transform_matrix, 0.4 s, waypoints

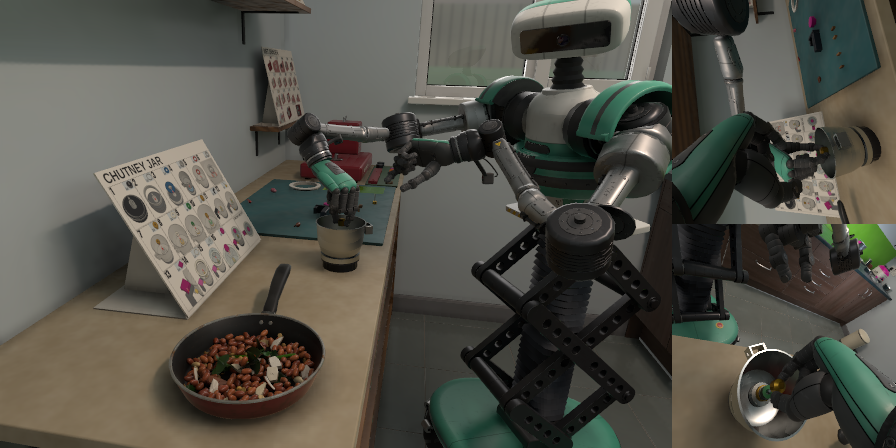R 551 -50 916, 0 0 -100, -63 78 0, 5, tips 15 33 124, 16 62 126, 7 44 66, -10 42 60, -21 41 54. L 431 -24 1006, 82 16 -54, -27 96 -12, 29, tips 15 -17 124, 15 -77 126, 6 -43 74, -10 -40 66, -21 -39 59. Base. Camera 800 934 1244, -22 -92 -32, -97 22 3
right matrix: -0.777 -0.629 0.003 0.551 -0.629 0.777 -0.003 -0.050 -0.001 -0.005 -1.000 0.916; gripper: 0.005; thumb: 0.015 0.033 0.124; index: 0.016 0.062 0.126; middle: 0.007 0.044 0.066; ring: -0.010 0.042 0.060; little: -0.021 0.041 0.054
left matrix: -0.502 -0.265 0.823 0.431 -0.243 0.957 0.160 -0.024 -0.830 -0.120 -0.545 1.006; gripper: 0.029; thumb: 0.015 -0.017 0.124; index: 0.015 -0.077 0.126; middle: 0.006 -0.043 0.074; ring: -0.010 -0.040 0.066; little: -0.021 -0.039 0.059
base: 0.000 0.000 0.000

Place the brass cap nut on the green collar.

right matrix: -0.777 -0.629 0.004 0.551 -0.629 0.777 -0.003 -0.049 -0.001 -0.005 -1.000 0.917; gripper: 0.000; thumb: 0.016 0.039 0.123; index: 0.017 0.054 0.124; ring: -0.010 0.042 0.059
left matrix: -0.310 -0.044 0.950 0.436 -0.012 0.999 0.042 -0.039 -0.951 0.002 -0.310 0.912; middle: 0.006 -0.044 0.074; little: -0.021 -0.039 0.058
